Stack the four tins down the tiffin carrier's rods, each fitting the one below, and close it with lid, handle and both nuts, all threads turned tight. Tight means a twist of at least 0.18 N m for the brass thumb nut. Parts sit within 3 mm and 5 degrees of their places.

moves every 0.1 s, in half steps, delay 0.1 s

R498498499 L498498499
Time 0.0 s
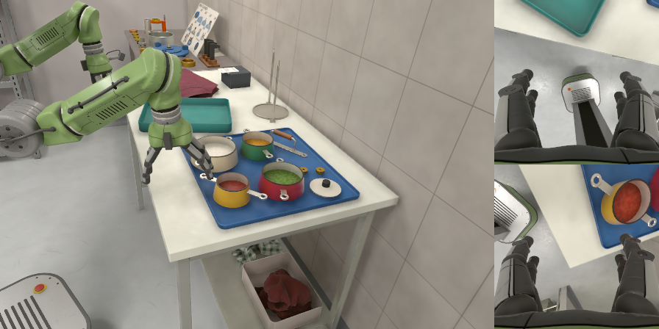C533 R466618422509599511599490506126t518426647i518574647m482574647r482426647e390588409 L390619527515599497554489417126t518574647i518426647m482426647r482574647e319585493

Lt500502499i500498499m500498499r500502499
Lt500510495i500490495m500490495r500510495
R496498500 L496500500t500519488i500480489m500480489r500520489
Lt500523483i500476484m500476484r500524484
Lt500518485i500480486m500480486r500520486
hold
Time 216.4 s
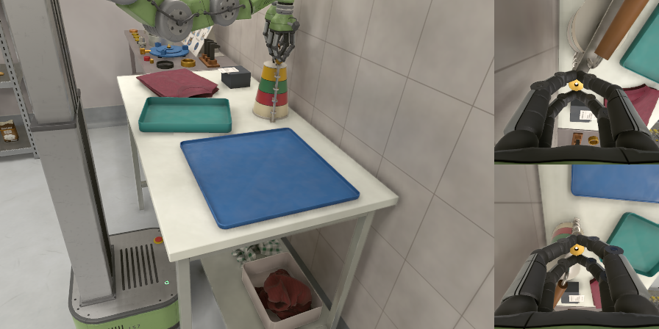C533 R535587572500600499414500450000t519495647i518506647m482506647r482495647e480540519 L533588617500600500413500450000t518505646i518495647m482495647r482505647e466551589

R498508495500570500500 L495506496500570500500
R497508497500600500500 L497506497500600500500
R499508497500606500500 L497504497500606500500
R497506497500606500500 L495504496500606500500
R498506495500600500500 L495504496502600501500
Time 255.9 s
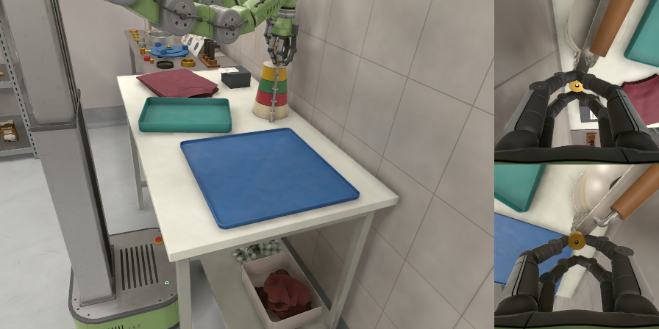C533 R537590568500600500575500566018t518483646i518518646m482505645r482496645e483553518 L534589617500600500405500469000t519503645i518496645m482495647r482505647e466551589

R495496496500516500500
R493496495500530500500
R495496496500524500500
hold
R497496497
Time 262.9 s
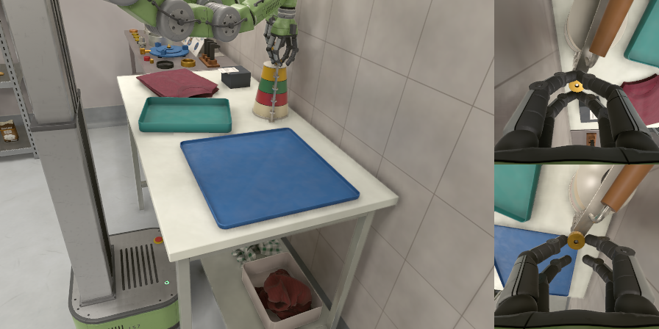C533 R536590568500600500584500555025t519480647i518520647m482516646r482484647e482551518 L534589617500600500405500469000t519503645i518495645m482495647r482505647e466551589

Rm500495500r500505500
Rm500495500r500505500
Rm500495500r500505500
Rm500495500r500505500
Rm500495500r500505500
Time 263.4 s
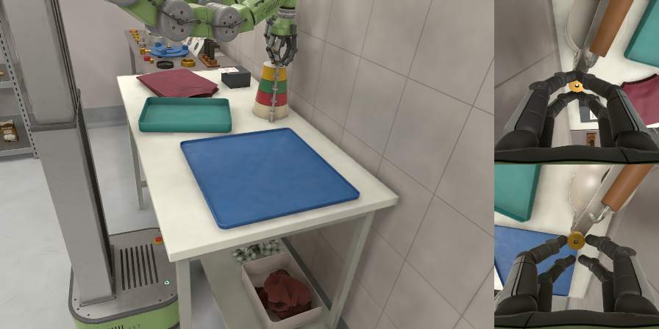C533 R536590568500600500584500555026t519479646i518521647m482509647r482491647e482551518 L534589617500600500405500469000t519503645i518496645m482495647r482505647e466551589

Rt500502500i500496499m500497499r500504499
Rt500516495i500477491m500479489r500521488
Rt500501500i500498500m500497499r500503499
Rt500508497i500488496m500487494r500513494
Rt500520491i500471486m500471482r500529482
Rt500532482i500456471m500458466r500542465
Ri500456471m500458465r500543464
Rt500531482m500458465
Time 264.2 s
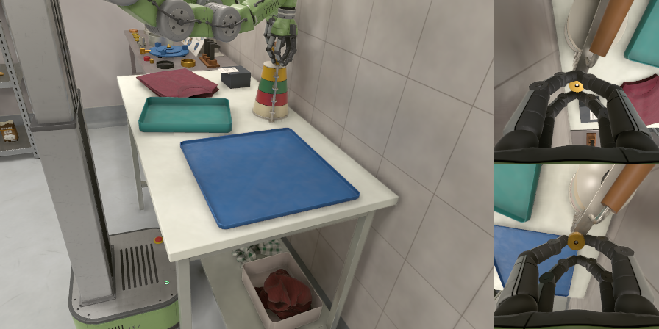C533 R536590568500600500584500555019t519483645i518517646m482505646r482496646e482551518 L534589617500600500405500469000t519503645i518496645m482495647r482505647e466551589

Rm500458466r500542465
Rt500530483
hold
R498496495500502500500
R497496490500516500500
R496498488502528501500
R498498488502522501500
R497496490500510500500
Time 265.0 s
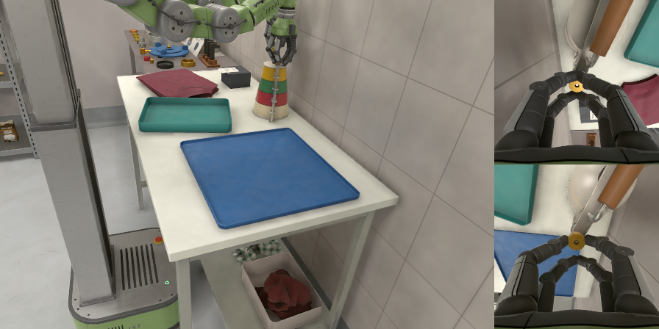C533 R536590567500600500589500545019t519483645i518518646m482505645r482496646e482552517 L534589617500600500405500469000t519504645i518496644m482495647r482505647e466551589

R499496493
hold
hold
R496498494500516500500
R493498495500528500500
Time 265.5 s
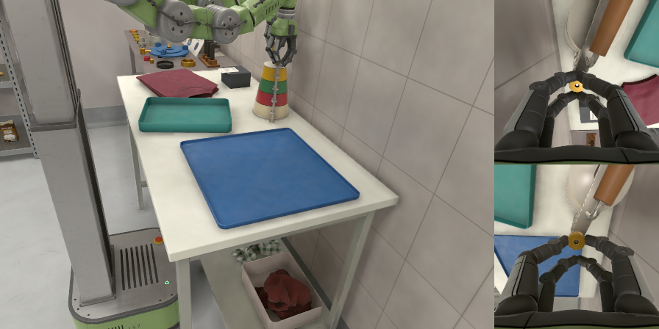C533 R536590567500600500592500540018t518483645i518517646m482505645r482496646e482552517 L534589617500600500405500469000t519504645i518496645m482495647r482505647e466551589

R493496495500524500500
hold
hold
R496496494500518500500
R494498493500532500500
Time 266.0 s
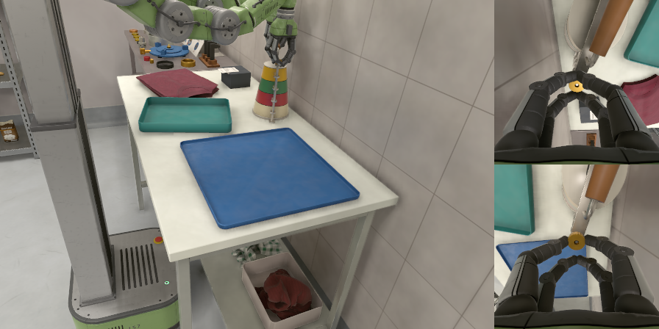C533 R535590567500600500595500530018t517483645i518517646m482505645r482496646e481553517 L534589617500600500405500469000t519503645i518496644m482495647r482505647e466551589

R494498493500526500500
hold
hold
R495496496500520500500
R493496495500532500500
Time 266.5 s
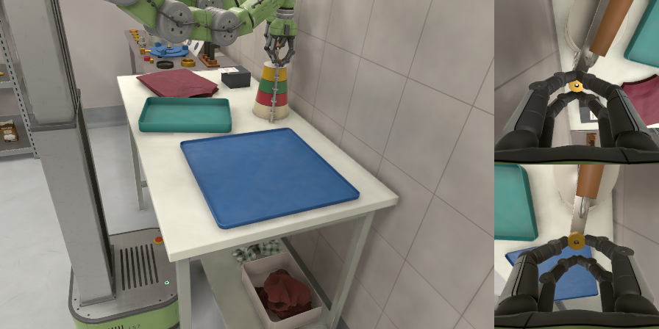C533 R535590567500600500599500517018t517483645i518517646m482505645r482496646e481554517 L534589617500600500405500469000t519503645i518495645m482495647r482505647e466551589

R496496494500526500500
hold
R498496495
Ri499456471
R498498495500508500500i499456471
R495498496500520500500i498456471
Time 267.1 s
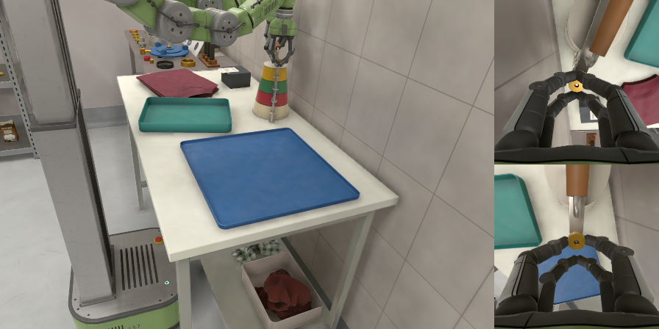C533 R534590567500600500600500505019t517483645i518517646m482505645r482496646e481554517 L534589617500600500405500469000t519503645i518495645m482495647r482505647e466551589

R493496495500532500500i498457471
R495496496500526500500i498457471
Ri498456471
Ri498457471
Ri498456471
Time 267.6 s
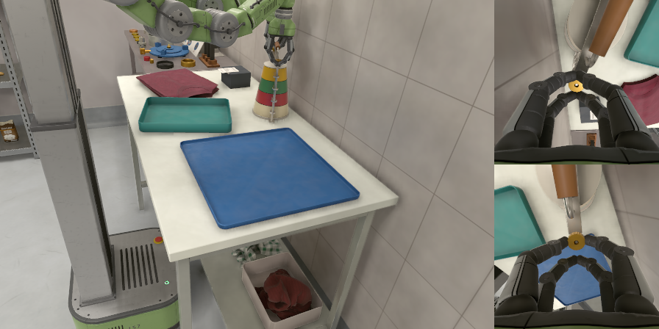C533 R533590567499600500600501491019t516483645i518517645m482505645r482496646e481555517 L534589617500600500405500469000t519504646i518494645m482495647r482505647e466551589

R498498495501508498500i498456471 Li500521489
R496498494501520498500i497456471
R494496493500532500500i497456471
R495496491500526500500i497457471 L492502499
Ri497457472
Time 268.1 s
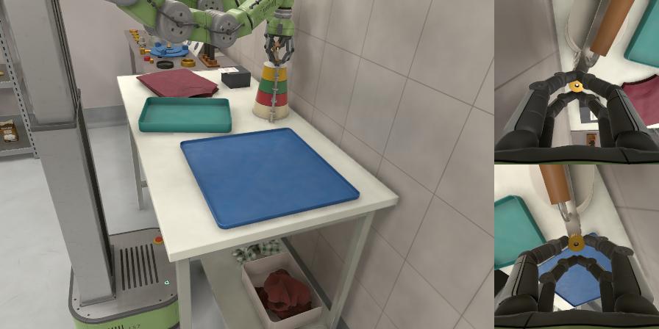C533 R533590568500600500597500477017t518483645i518516645m482505645r482496646e480555517 L534589617500600499405500469000t519503645i518496645m482495647r482505647e466551589

Ri497458472
Ri497458472
Ri497458472
Rt501522489i497468482m500468478r500533478
Rt500507497i499490496m500489495r500511495
Rt500499500i500501500m500501500r500499500
Rt500499500m500501500
Rt500499500i500502500m500501500r500499500
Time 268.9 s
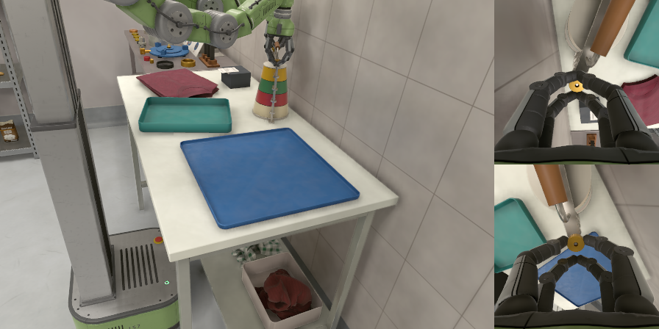C533 R533590567500600500597500476020t518481645i518517646m482506646r482495646e480555517 L534589617500600499405500469000t519504645i518496645m482495647r482505647e466551589

Rt500499499i500502499m500501499r500499499
Rt500495500i500506500m500507500r500492500
Rt500489500i500510500m500517500r500483500
Rt501489501i500508501m500518501r500482501
Rt501495501i500504501
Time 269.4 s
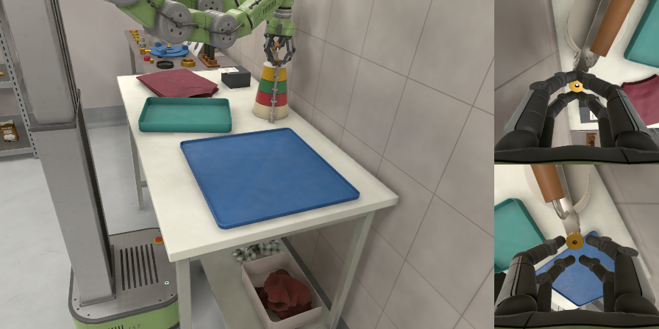C533 R533590566500600500597500475033t518474646i518523646m482514646r482487646e480555517 L534589617500600500405500469000t519504645i518496645m482495647r482505647e466551589

Rt501501501r500493500
Rt500504500
Rt500504500
Rr500499500
R497494497t500499500i500503500m500503500r500496500 L494498500t499487493i500519490m500523487r500477487
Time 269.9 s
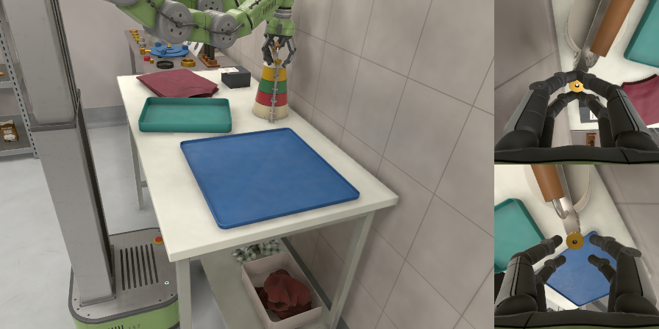C533 R533590567500600500597500475039t519472647i518527647m482527647r482474647e480555517 L534589617500600500405500469000t519504645i518496645m482495647r482505647e466551589

R497480497 L494484498t499497497i500507496m500511493r500489493
R496466494501500498500m500503500r500497500 L494466500501500496500t499515501i500488501m500489499r500510499
R492456488507500494500t500499500i500501500 L489450506504500489500t500523501i500476502m500476500r500523500
R489454478511500489500 L482448512509500484500t500522501i500475502m500476501r500524501
R484452459515500484500 L472444526511500478500
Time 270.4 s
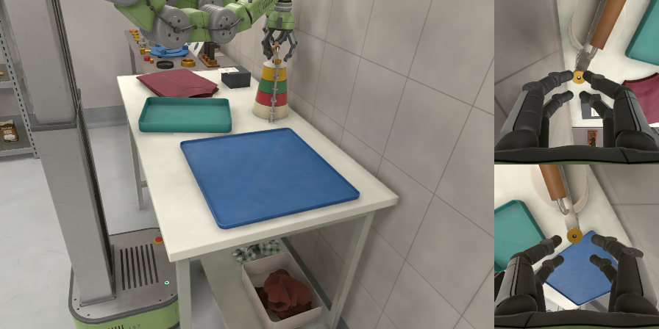C533 R533582565504600504597497475044t519470647i518530647m482530647r482470647e478552514 L533581619507600503405507469030t519525647i518478646m482478646r482522646e464551589

R479452433516500483500 L465438544512500470500r500508500
R475452417518500481500 L462434558513500467500
R474450414518500481500 L462436562513500468500
R477452417518500481500 L468446552510500474500
R480456421516500483500 L475460540510500480500
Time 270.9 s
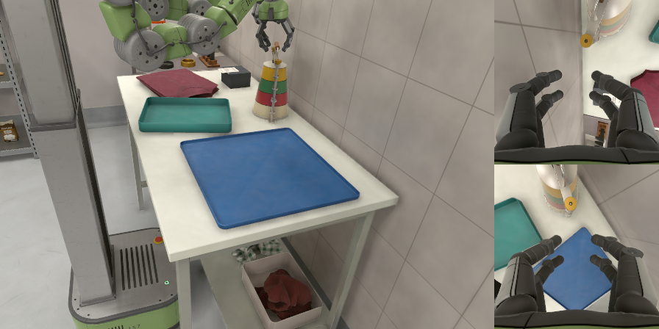C533 R527570547521595521595485473044t519470647i518530647m482530647r482470647e466558497 L525566634533594513411535471043t518530647i518470646m482470647r482530646e455558596

R483464431512500486500 L487476523507500488500
R487472447511500489500 L494488509
R491484468 Le484482491
R497494486
hold
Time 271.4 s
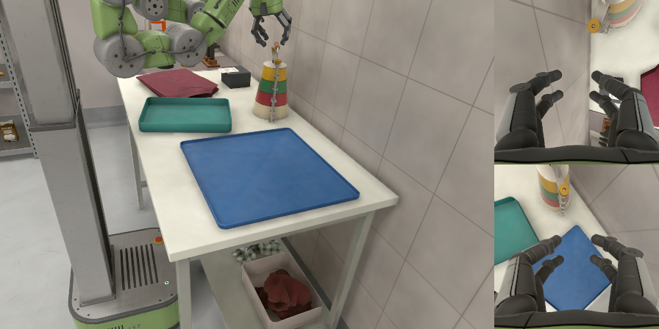C533 R525563536529591528594479472044t519470647i518530647m482530647r482470647e461560488 L524563637538591516413540473043t518530647i518470646m482470647r482530646e454559597

hold
hold
R497498497
hold
L497498497
hold
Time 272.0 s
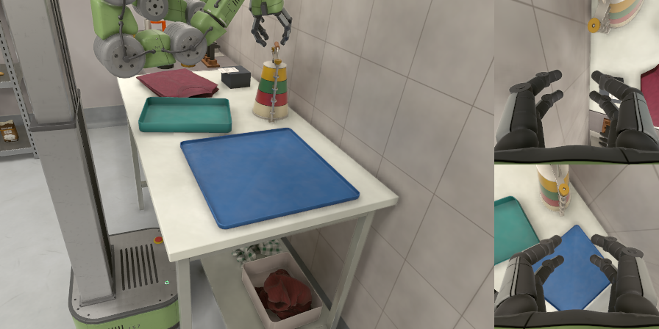C533 R525563536529592528594479472044t519470647i518530647m482530647r482470647e461560488 L524563637537591516413540472043t518530647i518470646m482470647r482530646e454559597

L499498497
R496498499501500498500
hold
R497500497
hold
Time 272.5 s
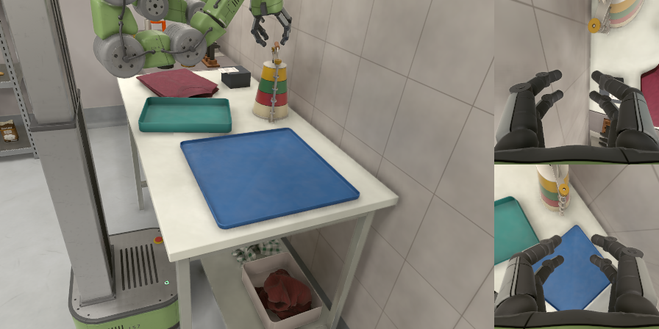C533 R525563536529591528594478472044t519470647i518530647m482530647r482470647e460561488 L524563637537591516413540472043t518530647i518470646m482470647r482530646e454559597

hold
R499498497
hold
hold
hold
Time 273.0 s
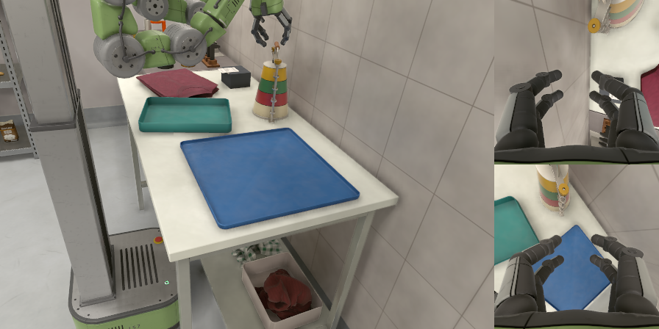C533 R525564536529591528594478472044t519470647i518530647m482530647r482470647e460561488 L524563637537591516413540472043t518530647i518470646m482470647r482530646e454559597

hold
hold
hold
hold
hold
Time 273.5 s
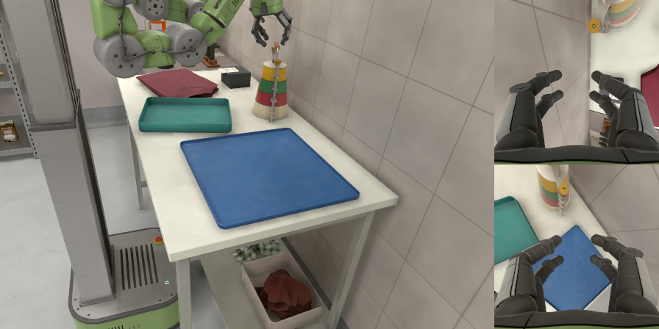C533 R525564536529591528594478472044t519470647i518530647m482530647r482470647e460561488 L524563637537591516413540472043t518530647i518470646m482470647r482530646e454559597

done
